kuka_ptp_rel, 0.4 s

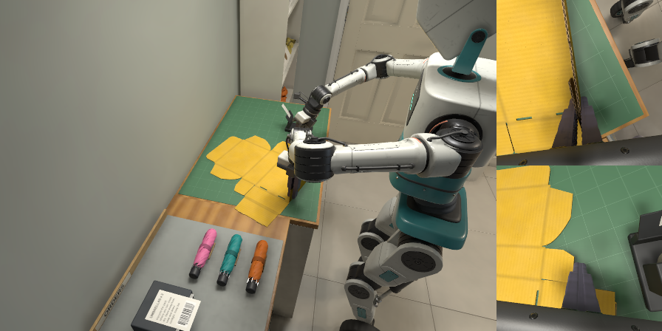R joints 66 42 -88 95 56 -58 76, 552 -160 23, 38 17 -91, -20 -94 -26, 0. L joints 90 34 -116 104 83 -64 -27, 419 146 27, 0 -1 -100, -99 14 0, 7. Torso joints 383. Base. Camera 215 923 851, 34 -67 -66, -89 -46 1

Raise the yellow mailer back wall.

R: PTP_REL {A1 2.13, A2 -1.69, A3 1.59, A4 1.19, A5 1.43, A6 -3.54, A7 1.38}
L: PTP_REL {A1 -0.02, A2 -0.05, A3 0.02, A4 -0.11, A5 0.06, A6 -0.02, A7 -0.07}
L: GRIP(0.0)
